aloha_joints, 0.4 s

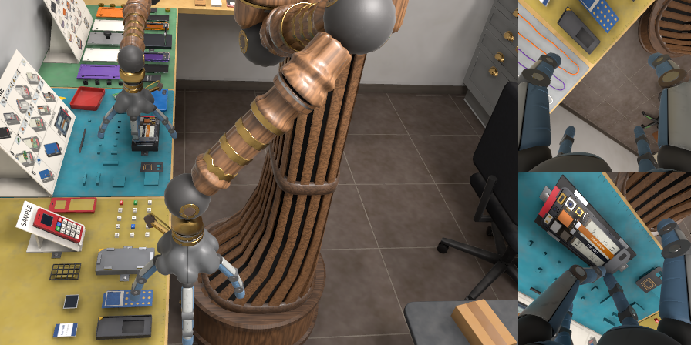R joints 42 68 -114 127 58 -85 1, 439 -72 876, 1 0 -100, -1 100 0, 2, tips 0 -10 179, 123 0 174, -1 11 180, -117 0 176. L joints 107 124 -133 123 -75 39 -95, 262 687 1020, 0 0 -100, 0 -100 0, 195, tips 0 110 179, 110 0 179, 0 -110 179, -110 0 179. Torso joints 416. Base. Camera 254 1367 1937, -13 -76 -64, -99 9 9
[1.865, 2.161, -2.325, 2.139, -1.308, 0.677, -1.662, 1.00, 0.000, 0.110, 0.179, 0.110, 0.000, 0.179, 0.000, -0.110, 0.179, -0.110, 0.000, 0.179, 0.727, 1.195, -1.990, 2.223, 1.012, -1.489, 0.024, 0.01, 0.000, -0.010, 0.179, 0.123, 0.000, 0.174, -0.001, 0.011, 0.180, -0.117, 0.000, 0.176, 0.416, 0.000, 0.000, 0.000]

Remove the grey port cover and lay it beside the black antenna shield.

[1.865, 2.162, -2.325, 2.139, -1.308, 0.677, -1.662, 1.00, 0.000, 0.110, 0.179, 0.110, 0.000, 0.179, 0.000, -0.110, 0.179, -0.110, 0.000, 0.179, 0.725, 1.197, -1.986, 2.226, 1.017, -1.494, 0.025, 0.00, 0.000, 0.009, 0.166, 0.116, 0.000, 0.177, 0.000, -0.018, 0.160, -0.116, 0.000, 0.177, 0.416, 0.000, 0.000, 0.000]
